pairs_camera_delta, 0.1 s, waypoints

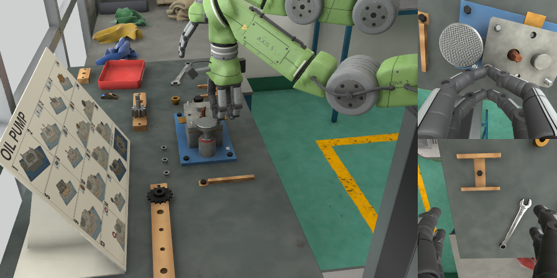R -11 -273 1339, 2 84 54, -99 9 -10, 126, tips 18 -74 147, 18 74 146, -18 74 147, -18 -75 147. L 37 -59 1044, 2 84 54, -32 -51 80, 0, tips 19 6 146, 18 -8 147, -18 -7 146, -18 5 146. Base. Camera 606, -2 -84 -54

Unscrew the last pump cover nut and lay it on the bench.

R: position x=+0 y=+0 z=+0 thumb thumb_x=+0 thumb_y=+0 thumb_z=-1 index index_x=+0 index_y=+0 index_z=+0 middle middle_x=+0 middle_y=+1 middle_z=+0 ring ring_x=+0 ring_y=+0 ring_z=+0 | L: position x=-8 y=-4 z=+10 rotation rx=-0.8 ry=-38.1 rz=-24.3 grip=+1 thumb thumb_x=+0 thumb_y=-7 thumb_z=-3 index index_x=+0 index_y=+12 index_z=-5 middle middle_x=+0 middle_y=+9 middle_z=-4 ring ring_x=+0 ring_y=-10 ring_z=-5 | base forward=+0 left=+0 turn_left=+0.0
